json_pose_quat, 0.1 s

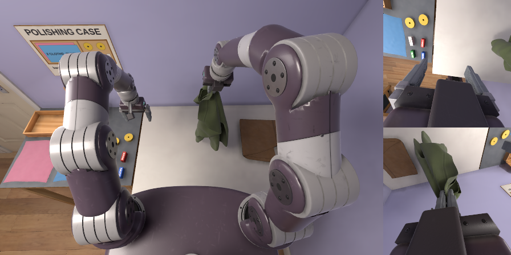R 514 -76 1335, 33 9 -94, -3 100 9, 8. L 503 249 1152, 0 0 -100, 0 -100 0, 94. Base. Head 0 58. Camera 13 1 1853, 53 0 -85, 0 -100 0
{"right": {"position": [0.514, -0.076, 1.335], "rotation": [0.168, -0.006, 0.985, 0.047], "gripper": 0.008}, "left": {"position": [0.503, 0.249, 1.152], "rotation": [0.001, 1.000, 0.000, 0.000], "gripper": 0.094}, "base": [0.000, 0.000, 0.000], "head": [0.002, 1.011]}

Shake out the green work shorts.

{"right": {"rotation": [0.169, -0.007, 0.985, 0.046]}}
